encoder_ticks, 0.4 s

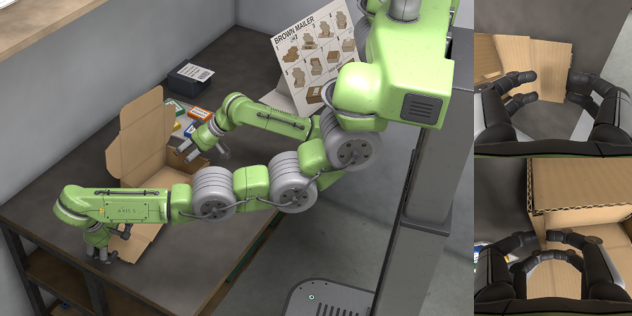R joints -17 -21 48 83 21 -81 -38, 578 -50 65, 65 17 -74, 10 95 30, 5, tips 18 -24 132, 18 -3 128, -18 5 132, -18 -4 132. L joints 20 40 26 26 68 -129 -69, 615 300 54, -5 -40 -91, 12 90 -41, 45, tips 18 31 130, 18 -31 131, -18 -31 131, -18 31 131. Torso joints 686. Base. Camera 11 1127 1202, 24 -71 -66, -95 -32 0
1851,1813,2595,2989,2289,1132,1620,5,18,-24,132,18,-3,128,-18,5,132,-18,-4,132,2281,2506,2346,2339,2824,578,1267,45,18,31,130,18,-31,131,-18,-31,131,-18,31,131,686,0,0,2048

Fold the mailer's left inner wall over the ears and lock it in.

1869,1806,2592,2994,2320,1148,1607,0,18,-8,123,17,-20,113,-18,-21,112,-18,21,112,2292,2586,2234,2320,2813,647,1180,45,18,31,130,18,-31,131,-18,-31,131,-18,31,131,686,0,0,2048
